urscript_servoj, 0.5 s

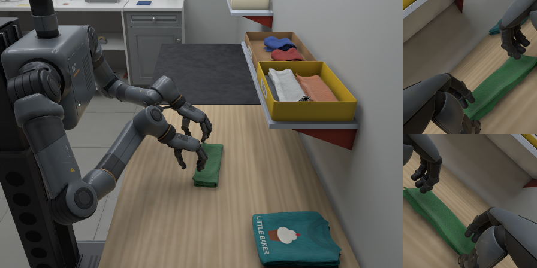R joints 19 40 -60 128 -6 -83 71, 459 -59 66, 11 0 -99, 99 4 11, 32, tips 17 22 124, 26 71 125, 6 71 125, -15 72 121. L joints 3 37 -39 129 4 -71 41, 478 111 66, 10 -2 -99, -96 25 -10, 32, tips 17 -22 123, 26 -71 125, 6 -71 124, -15 -72 121. Torso joints 680. Base. Camera 477 -1061 782, 1 86 -51, 100 -1 0
servoj([0.3255, 0.7020, -1.0470, 2.2313, -0.0971, -1.4519, 1.2334]) # right
rq_move(169) # right
set_thumb([0.017, 0.022, 0.124]) # right
set_index([0.026, 0.071, 0.125]) # right
set_middle([0.006, 0.071, 0.125]) # right
set_ring([-0.015, 0.072, 0.121]) # right
servoj([0.0605, 0.6462, -0.6855, 2.2529, 0.0658, -1.2317, 0.7069]) # left
rq_move(169) # left
set_thumb([0.017, -0.022, 0.123]) # left
set_index([0.026, -0.071, 0.125]) # left
set_middle([0.006, -0.071, 0.124]) # left
set_ring([-0.015, -0.072, 0.121]) # left
set_torso([0.680])
set_base([0.000, 0.000, 0.0000])

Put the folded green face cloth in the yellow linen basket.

servoj([0.3391, 0.6736, -1.0407, 2.1411, -0.1110, -1.3998, 1.2515]) # right
set_thumb([0.017, 0.023, 0.124]) # right
servoj([0.0947, 0.6389, -0.6841, 2.1663, 0.1052, -1.1351, 0.6647]) # left
rq_move(168) # left
set_base([0.000, 0.000, 0.0001])
